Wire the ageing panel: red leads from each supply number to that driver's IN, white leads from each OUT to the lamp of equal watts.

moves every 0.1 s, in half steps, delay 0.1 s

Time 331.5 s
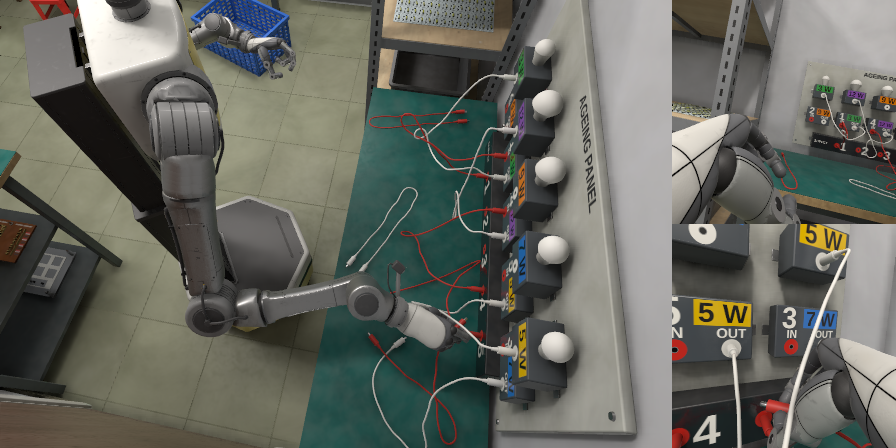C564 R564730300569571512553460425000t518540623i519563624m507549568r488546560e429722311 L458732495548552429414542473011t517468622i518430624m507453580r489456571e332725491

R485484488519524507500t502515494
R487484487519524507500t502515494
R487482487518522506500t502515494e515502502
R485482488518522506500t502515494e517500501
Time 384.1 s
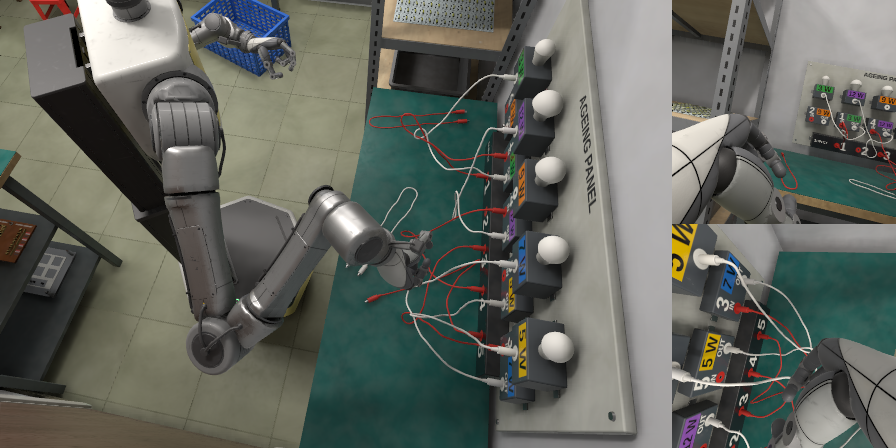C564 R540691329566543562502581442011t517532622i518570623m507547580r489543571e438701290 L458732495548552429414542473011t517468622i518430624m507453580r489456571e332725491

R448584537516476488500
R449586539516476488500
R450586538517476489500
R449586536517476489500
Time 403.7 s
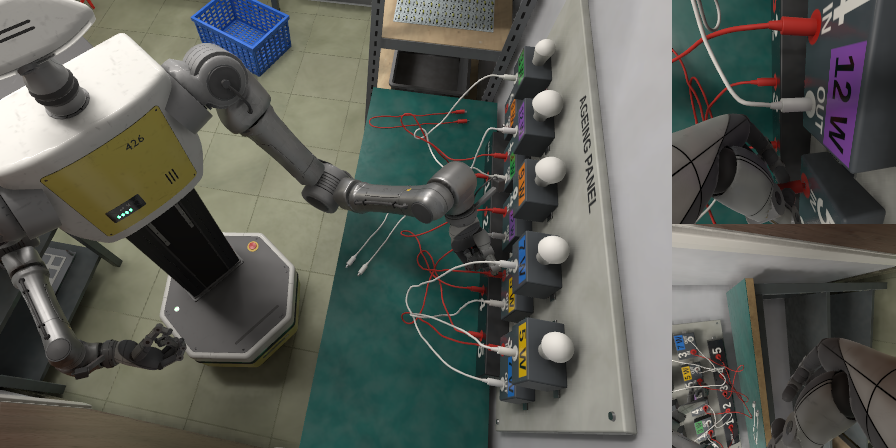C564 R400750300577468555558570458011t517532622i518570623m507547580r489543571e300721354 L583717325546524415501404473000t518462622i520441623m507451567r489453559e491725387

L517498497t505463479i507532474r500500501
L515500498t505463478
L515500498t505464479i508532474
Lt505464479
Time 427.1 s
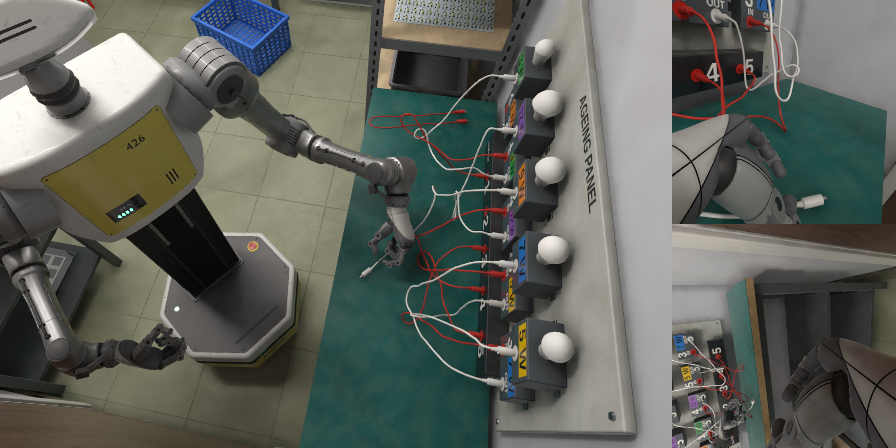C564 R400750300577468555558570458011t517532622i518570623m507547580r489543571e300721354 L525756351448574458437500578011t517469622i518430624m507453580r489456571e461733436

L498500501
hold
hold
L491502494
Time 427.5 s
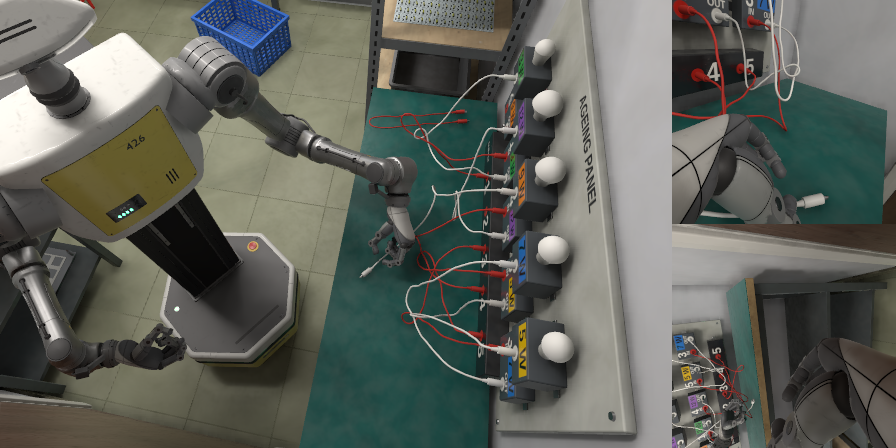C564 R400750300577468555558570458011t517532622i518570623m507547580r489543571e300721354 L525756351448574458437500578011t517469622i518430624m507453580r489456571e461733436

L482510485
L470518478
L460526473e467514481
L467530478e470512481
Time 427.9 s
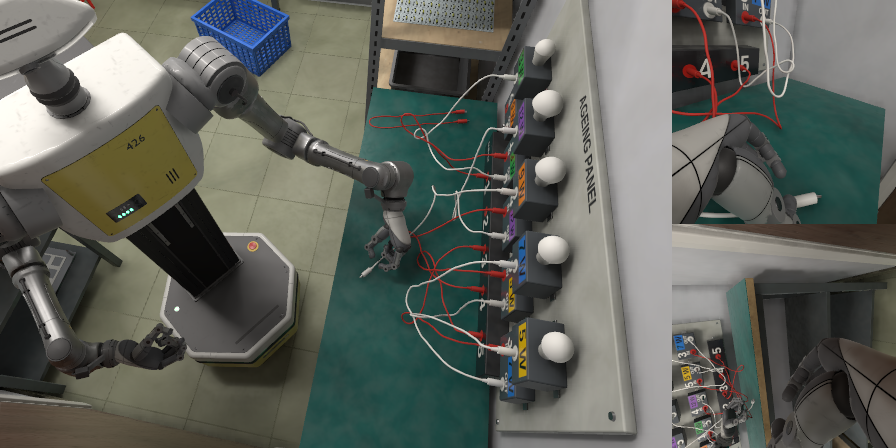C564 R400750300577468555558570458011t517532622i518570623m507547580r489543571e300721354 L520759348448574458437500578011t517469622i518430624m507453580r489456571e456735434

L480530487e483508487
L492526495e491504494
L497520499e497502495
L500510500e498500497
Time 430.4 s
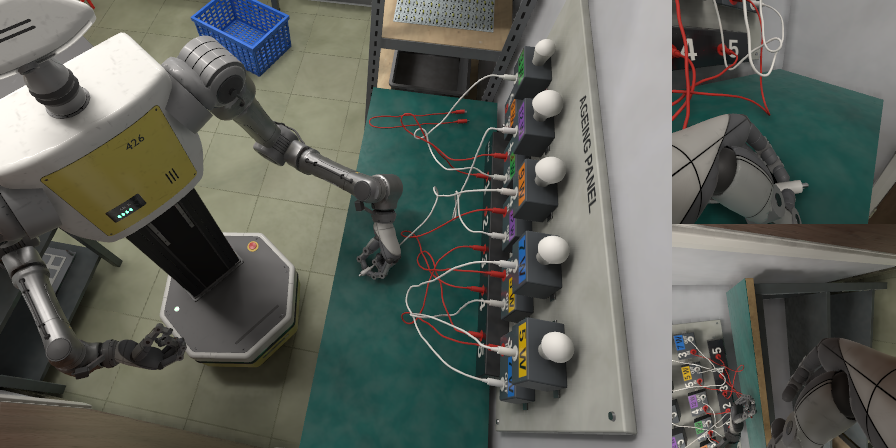C564 R400750300577468555558570458011t517532622i518570623m507547580r489543571e300721354 L517766345448574458437500577000t518463621i519440623m507453571r489455563e453737432

L500470507499498503500t501491498i502508497
L500454519500492507500t500495499i501505498r500499498
L502440534497484514500t500495499m500499499r500499499
L503430547495478519500
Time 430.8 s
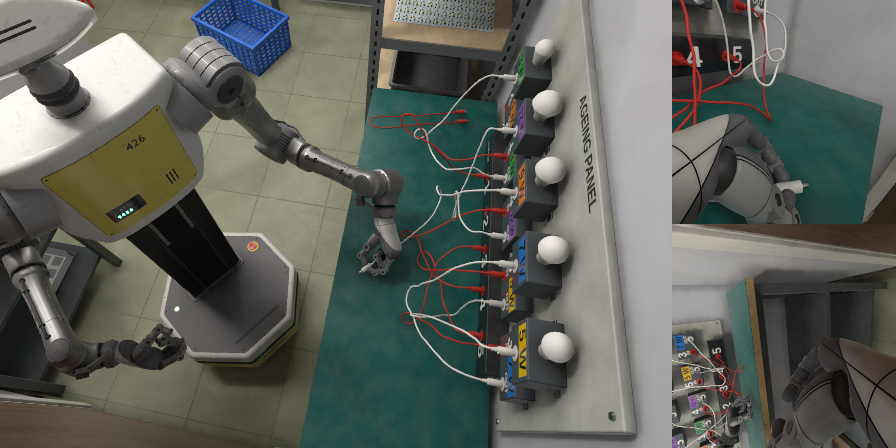C564 R400750300577468555558570458011t517532622i518570623m507547580r489543571e300721354 L517760347448573456435499576001t517463622i520440624m507452568r489454560e454736433

L504424556495474522500t501493498i501507497e479494527
L504424559494472525500t501492497i502508496
L502424560494472525500t501490497i502509495
L502424560494472525500t501489496i502511494
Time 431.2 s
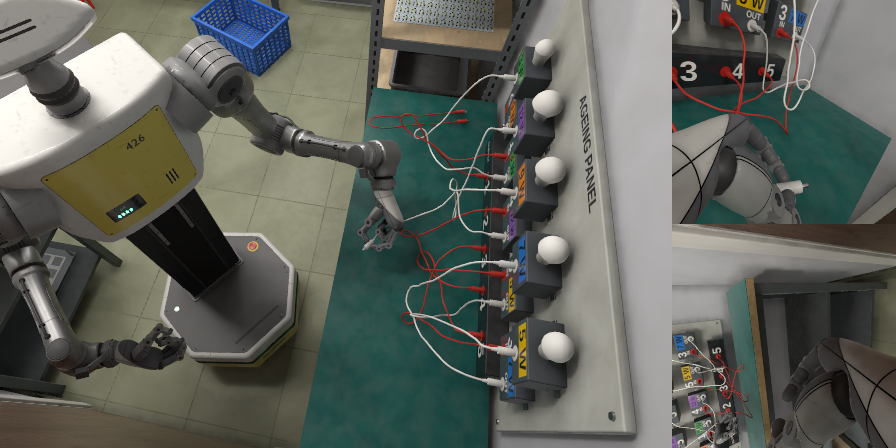C564 R400750300577468555558570458011t517532622i518570623m507547580r489543571e300721354 L518744358447563444422490562001t517463622i519440624m507451568r489454560e450734440

L504424559494470525500t501488496i501512494
L504424559494470525500t501488496e489488528
L504422559494472525500t501488496i502512494e494488528
L502426560492472526500t501488496
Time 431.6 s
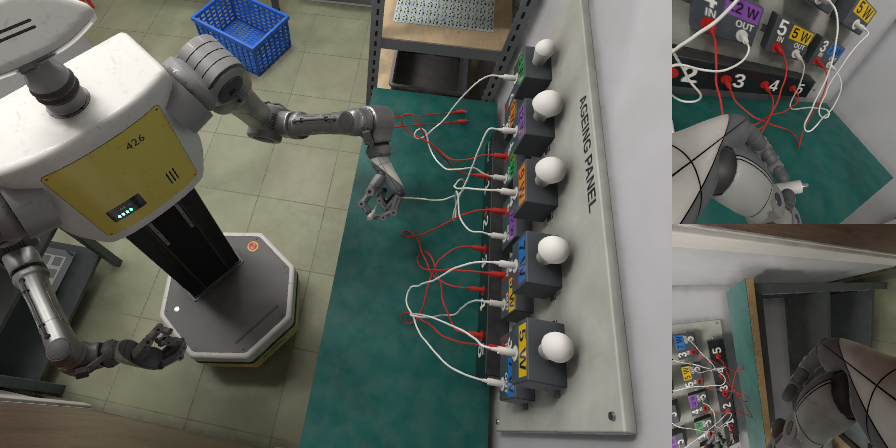C564 R400750300577468555558570458011t517532622i518570623m507547580r489543571e300721354 L519727371451551429413477543001t518463622i519440623m507451568r489454560e446732447

L507436564492472526500
L513448570494472525500
L521464579494472525500
L527480585494472525500e489480532
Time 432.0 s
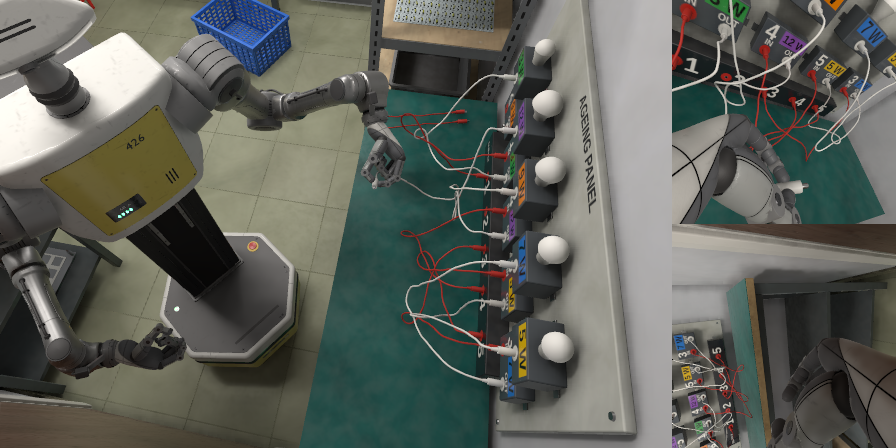C564 R400750300577468555558570458011t517532622i518570623m507547580r489543571e300721354 L522711387461538416411460523001t518463622i519440624m507451568r489454560e444726457

L529488588494472525500e492482529
L529490588495472522500e493478530
L531488589495472522500t501492498i502508496e495476534
L531488589496472524500t501493498i502507497e498474532
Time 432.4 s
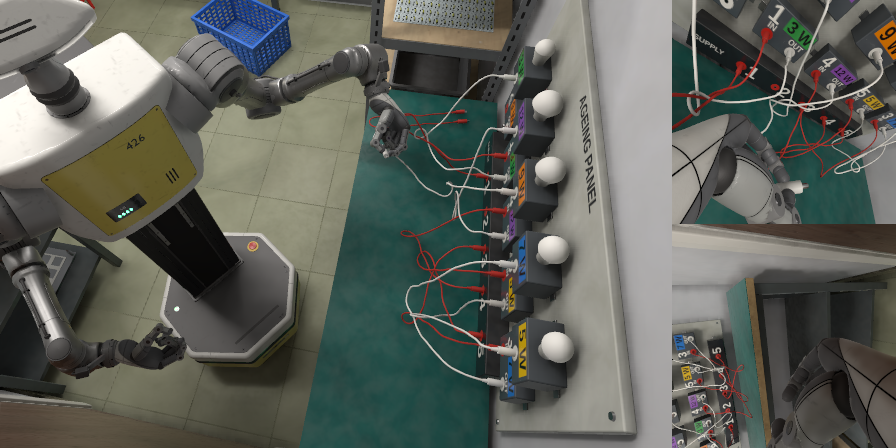C564 R400750300577468555558570458011t517532622i518570623m507547580r489543571e300721354 L528708404473529408416446508001t518463622i519440624m507451568r489454560e442723462

L530488590496472524500t500495498i501505497e501474532
L529488588496470524500t501493498i501507497e501474532
L533490583496470524500t500495498i500506497e506474529
L537494578496472524500t501493498i501507497e513474525
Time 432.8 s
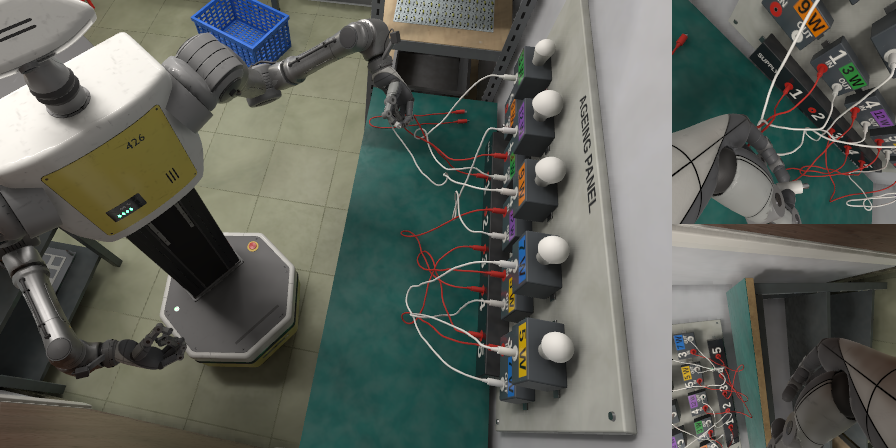C564 R400750300577468555558570458011t517532622i518570623m507547580r489543571e300721354 L537705426491521403429430491001t517463622i520440624m507451568r489454560e443716471

L549504571496472524500t501492498i501508496
L559514562496470524500t501490497i502510495
L567520555496470524500t501489496i502511494
L569522551496470524500t501488496i502512494
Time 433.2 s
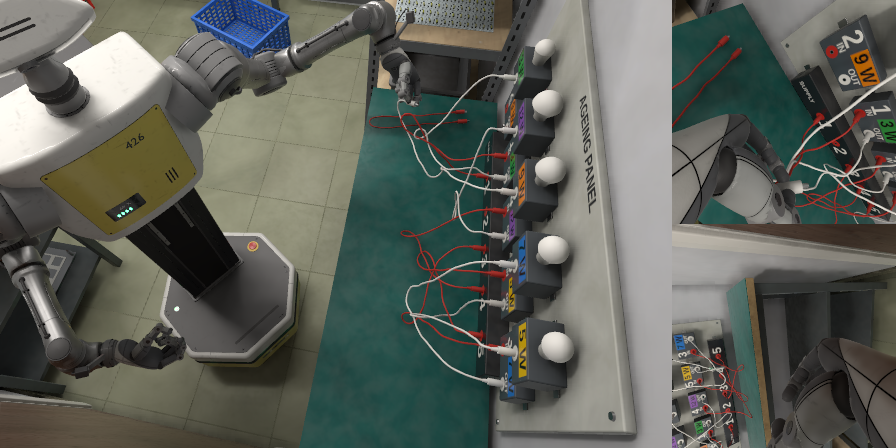C564 R400750301577468555558570458011t517532622i518570623m507547580r489543571e300721354 L549707442509517402446418481001t518463622i519440624m507451568r489454560e450711474

L570522541496470524500t501488496
L571520524496470524500t501488496
L575518496496470524500t501488496
L578516470498470523500t501488496
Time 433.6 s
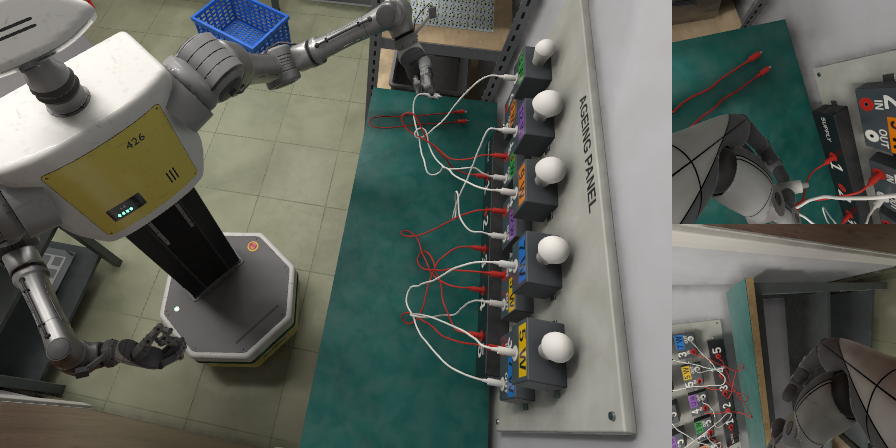C564 R400750301577468555558570458011t517532622i518570623m507547580r489543571e300721354 L566712450527516405467409476001t518462622i519440624m507451568r489454560e461708474

L578514454498470523500t501488496e564504470
L575512447498472523500t501488496
L571510444499478517500t501488495i503512493
L567506445500484512500t501488495
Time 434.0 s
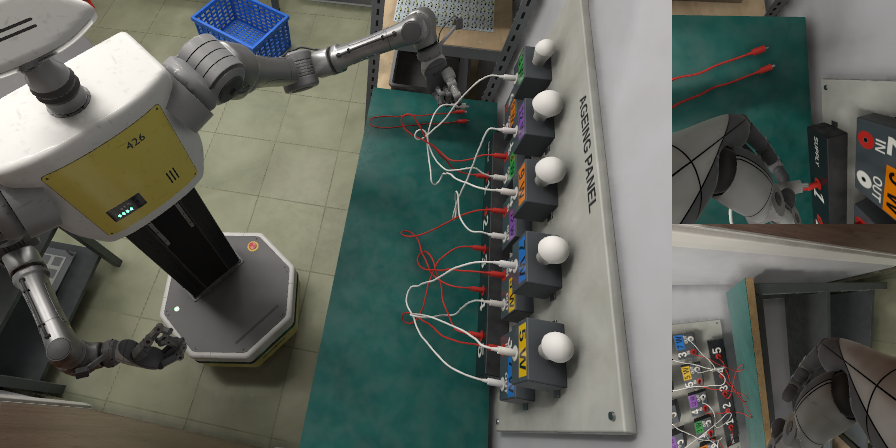C564 R400750300577468555558570458011t517532622i518570623m507547580r489543571e300721354 L581715442541519411486404474000t518462622i519440624m507451568r489454560e472708470

L562502448499488510500t501488496
L555500452500490507500t501488496
L541498463499492503500
L525498475499494503500
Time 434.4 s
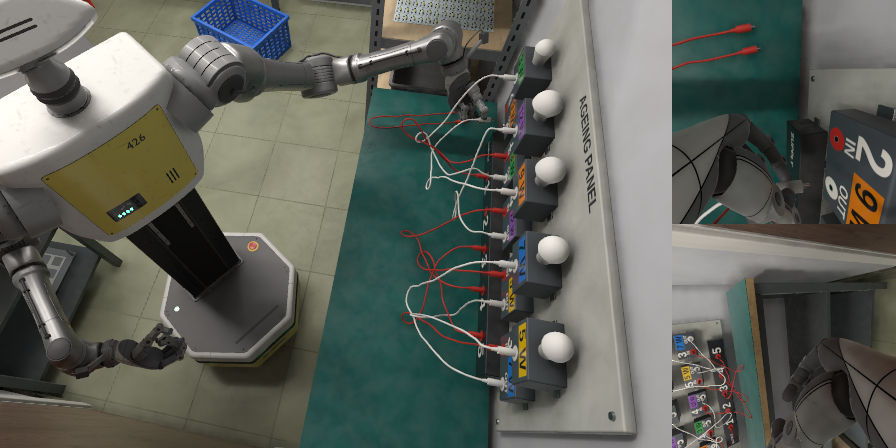C564 R401750300577468555558570458011t517532622i518570623m507547580r489543571e300721354 L597717430548522415497404474000t518462622i522440623m507451568r489454560e486706461

L509498488t501490496i499510495
Lt501494498i499507497
Lt501495499i499505498
hold
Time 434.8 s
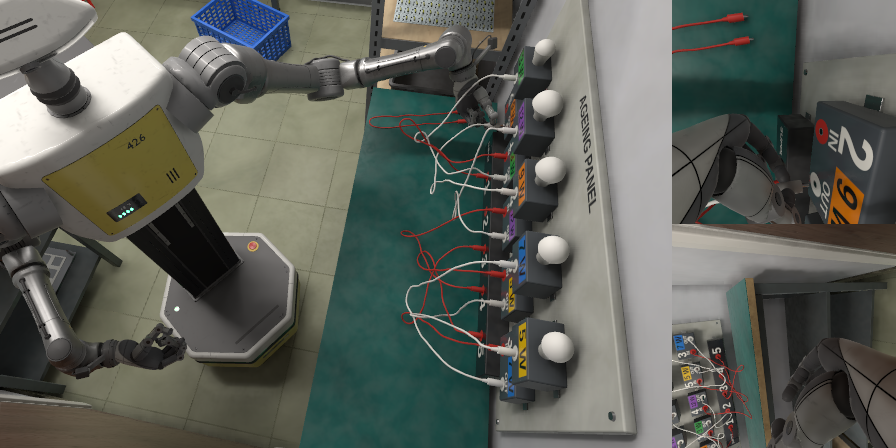C564 R400750300577468555558570458011t517532622i518570623m507547580r489543571e300721354 L599717428550522416499403474001t518462622i519440624m507451568r489454560e488706460

Lt501495498
hold
L499496498
L498496497
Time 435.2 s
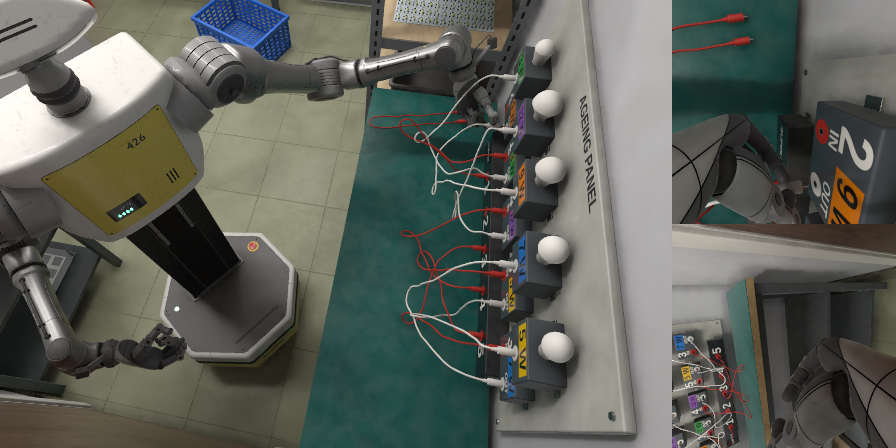C564 R400750300577468555558570458011t517532622i518570623m507547580r489543571e300721354 L599717428550522416499403474001t517463622i519440624m507451568r489454560e488706460

hold
L497498499
hold
hold
L499498498501500502500
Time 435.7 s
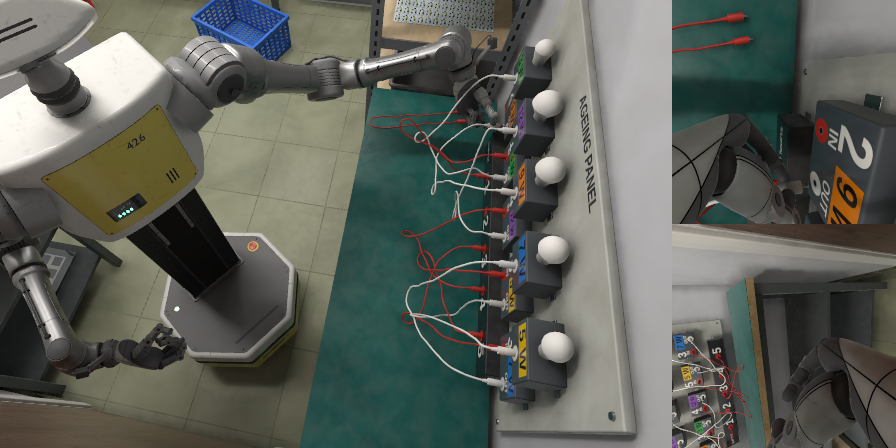C564 R400750300577468555558570458011t517532622i518570623m507547580r489543571e300721354 L599717428550522416499403474001t518463622i519440624m507451568r489454560e488706460

L502498499501500506500
L503498498503502508500
L503498498501502506500
L504498500500500504500
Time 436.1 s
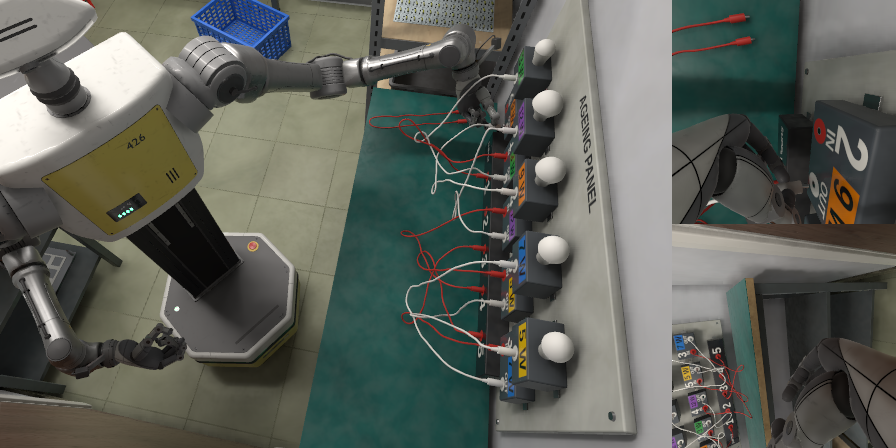C564 R401750300577468555558570458011t517532622i518570623m507547580r489543571e300721354 L600717428548525416503404473001t518463622i519440624m507451568r489454560e491704460

L506496499
L508496497
L505496497
L502498499
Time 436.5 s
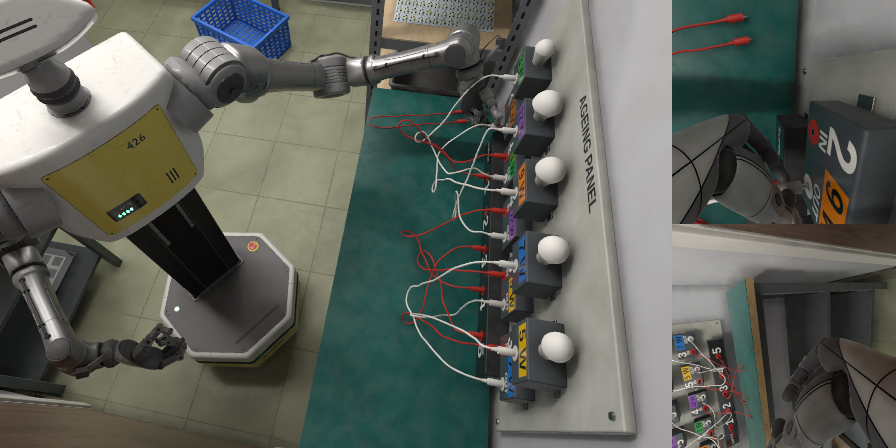C564 R400750300577468555558570458011t517532622i518570623m507547580r489543571e300721354 L602717427548526416504404473001t518463622i519440624m507451568r489454560e493703459

Lt501494499i501507497
Lt501493498i501508496
Lt502491497i502509495
Lt502487496i503513493m500500501r500500501
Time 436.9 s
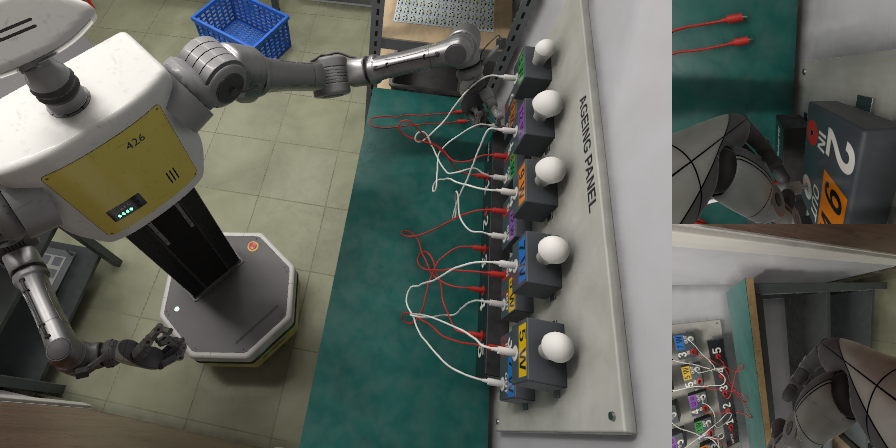C564 R400750300577468555558570458011t517532622i518570623m507547580r489543571e300721354 L602717428548526416504404473001t517463622i519440624m507451568r489454560e493703459

Lt503477491i505522486m500501502r500500502
Lt505466482i507531475
L501498497t505465480i506531474m499500500
Lt505466481i507530476r500500499
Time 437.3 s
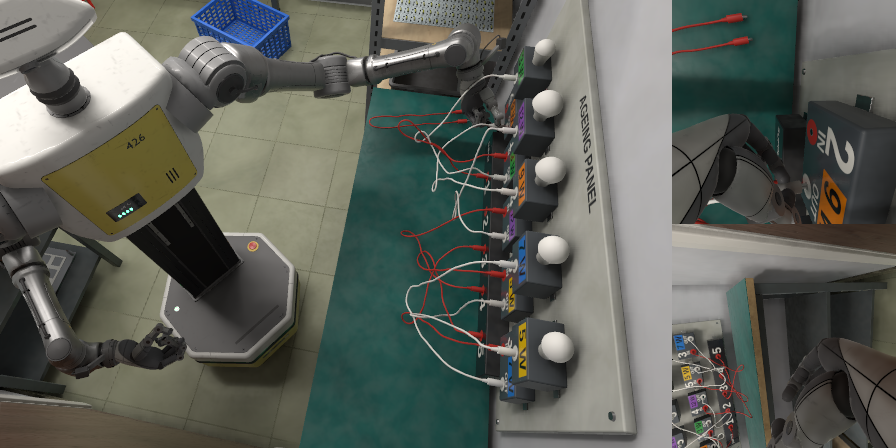C564 R400750300577468555558570458011t517532622i518570623m507547580r489543571e300721354 L602717427548526416504404473000t518462622i519441623m507452569r489454562e493703459

L506498499t505466481
L512498497t506464480i508532475m500500499
L514500496t506464480
L516500495t505464479
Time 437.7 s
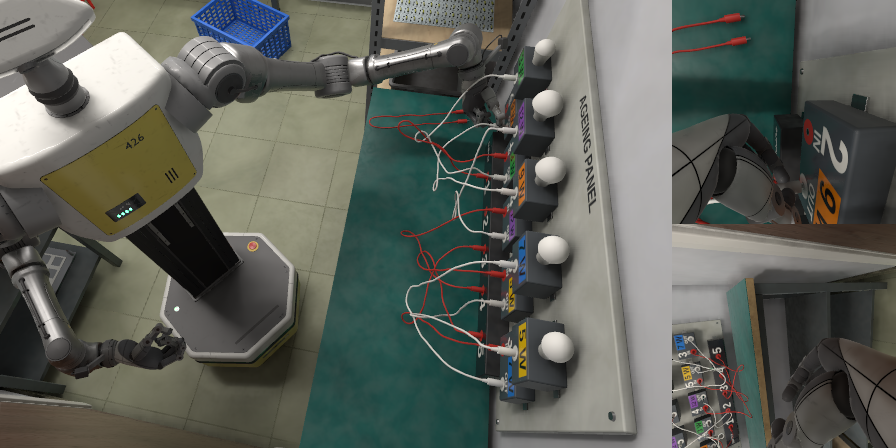C564 R400750300577468555558570458011t517532622i518570623m507547580r489543571e300721354 L603716427548526416504404473000t518462622i519441623m507452568r489454560e494702459

L517500494t505464479
L516500495t505464479
Lt505465479i508532474
Lt505465479
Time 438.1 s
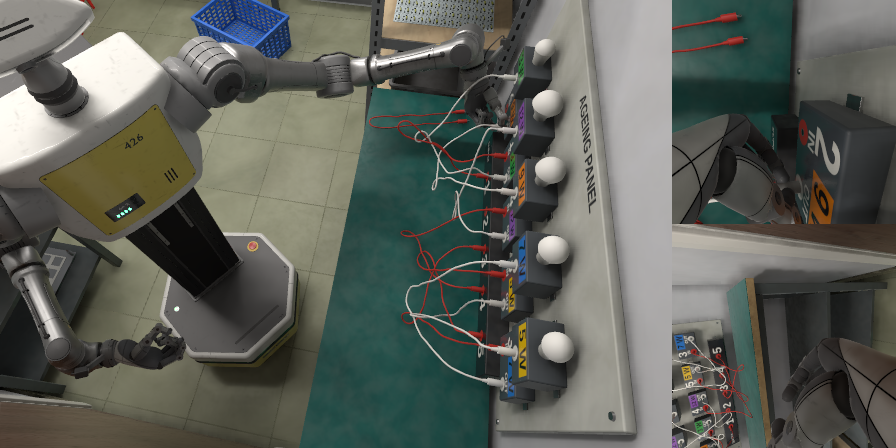C564 R400750300577468555558570458011t517532622i518570623m507547580r489543571e300721354 L604717427547526416504404473000t518461622i519440623m507452568r489454560e495701458

Lt505465479
Lt505465479
Lt503472486i506526482
Lt501490496i502510495
L510498496500500500500t500501500i500500501
L508498497i500499500
L501498497t500501500i500499500
L488496500t500501500i500499500
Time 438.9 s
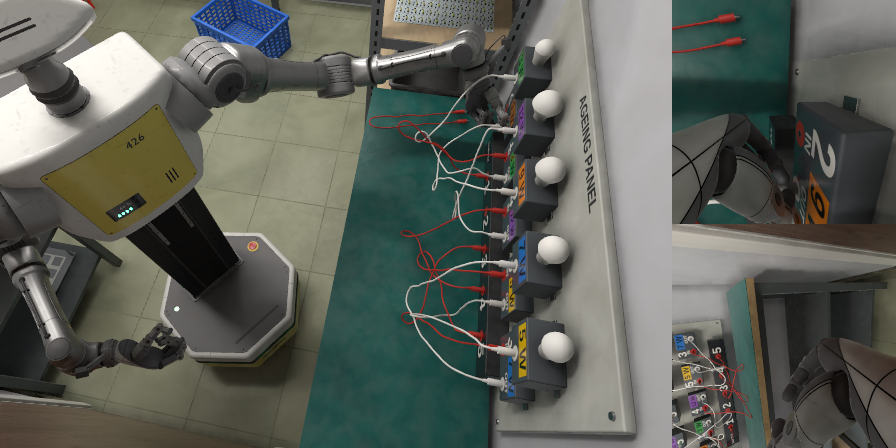C564 R401750301577469555558570458011t517532622i518570623m507547580r489543571e300721354 L606717427547525416504404473001t517463622i519440624m507452568r489454560e496701458

L480494505t499503500i499497500
L471490518502500499500t499507500i499491500m500501504r500501503
L462488530506500499500t499506500i498490499m500501507r500502506
L450486540515498498500t499503500i499494500m500502508r500503507
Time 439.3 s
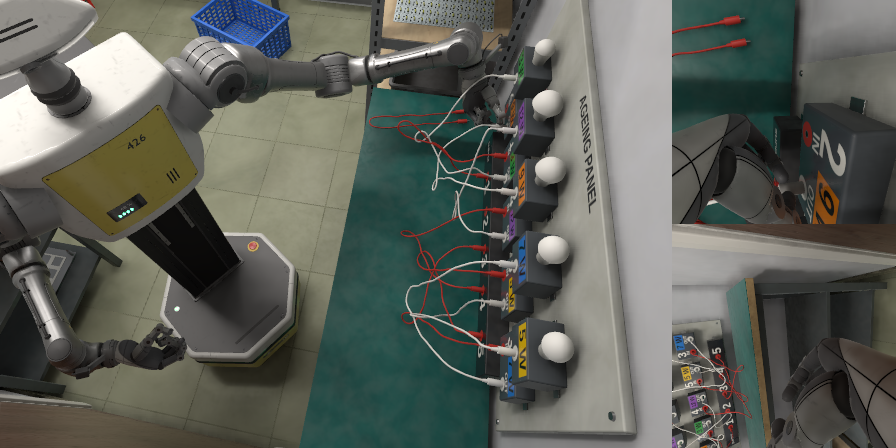C564 R401750300577468555558570458011t517532622i518570623m507547580r489543571e300721354 L601716430548527416503404472009t517468622i518434623m507452570r489454562e491702461

L437484546521498496500t500499500m500500507r500502507
L429482549528498497500m500500505r500501505
L426480548535496495500i500501500m500499504
L424480549536496494500
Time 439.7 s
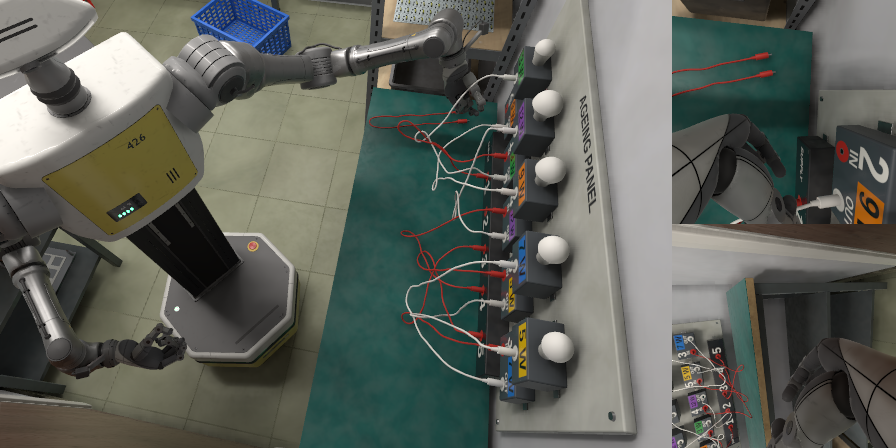C564 R400750300577468555558570458011t517532622i518570623m507547580r489543571e300721354 L588713441551540424502411454011t517468622i518429624m507453578r489457570e478702471

L423482547536496494500r500500501
L426482548537496496500
L430486546537496496500
L445506541536496494500
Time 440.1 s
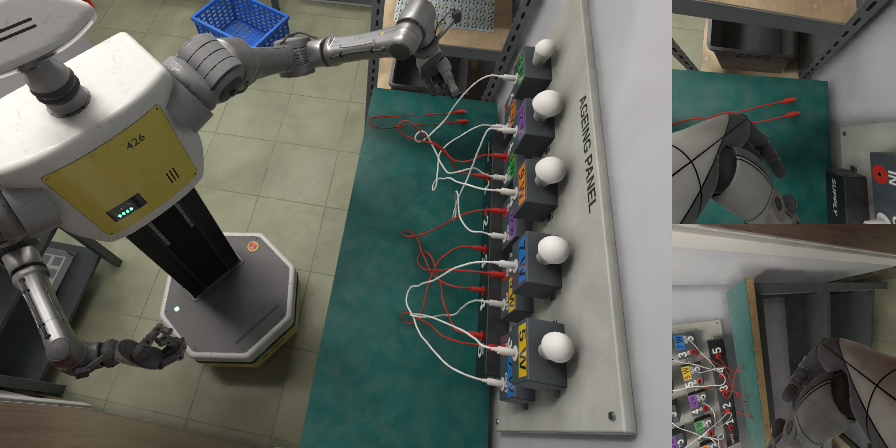C564 R400750300577468555558570458011t517532622i518570623m507547580r489543571e300721354 L574711451555555437501425434011t517468622i518430624m507453580r489457571e467701478

L464530534536496494500e455496518
L485556526537494496500e468502508
L500574519537494496500e481512495
L508582516536496494500e487522487
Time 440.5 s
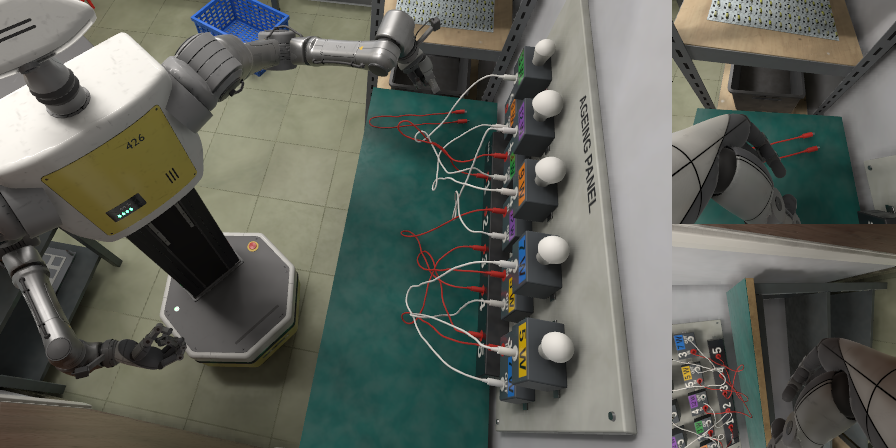C564 R400750300577468555558570458011t517532622i518570623m507547580r489543571e300721354 L566717460559568457501446416011t517468622i518430624m507453580r489457571e456700482

L509586518536494494500e492526484
L511584517536494494500e499528479
L515582517536494494500e508528474
L532574518532496494500e524526471
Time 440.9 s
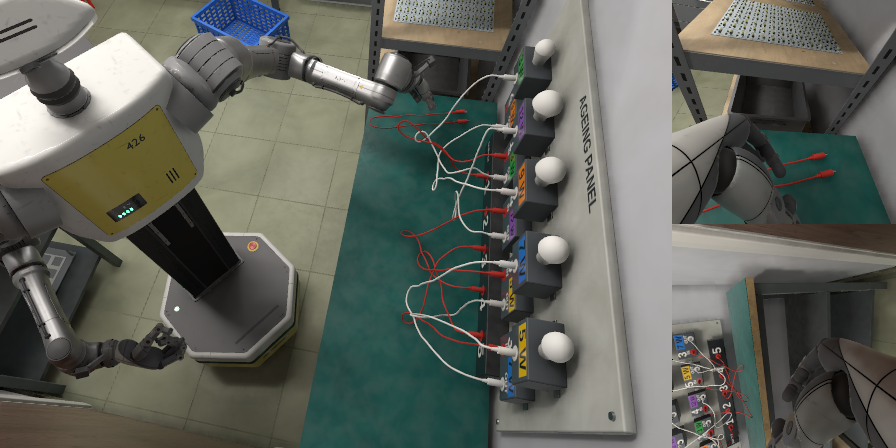C564 R400750300577468555558570458011t517532622i518570623m507547580r489543571e300721354 L568736465563575479502471404011t517468622i518430624m507453580r489457571e455705479

L553566521527496495500e543522467
L569556523526496496500e560516463
L573544523521496496500e566510462
L557528516515498498500e554508469
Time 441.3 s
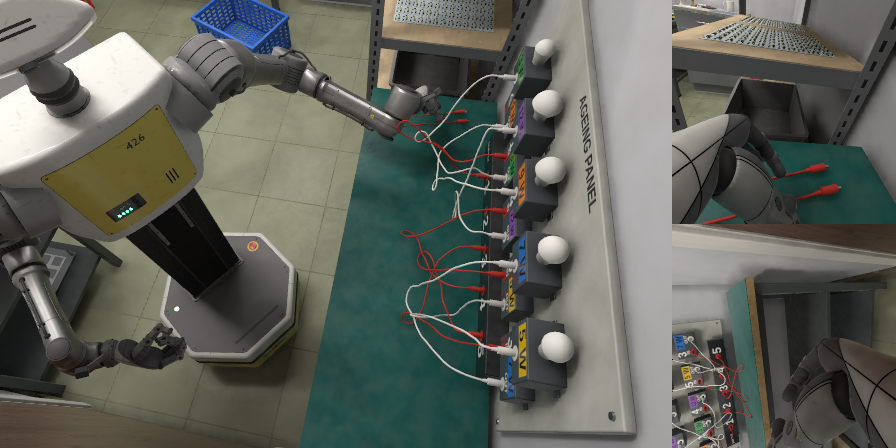C564 R400750300577469555558570458011t517532622i518570623m507547580r489543571e300721354 L581752471566575499504494400011t517468622i518430624m507453580r489457571e467710470

L537516510510498496500e534504479
Le517502489
L503498501
L498498501
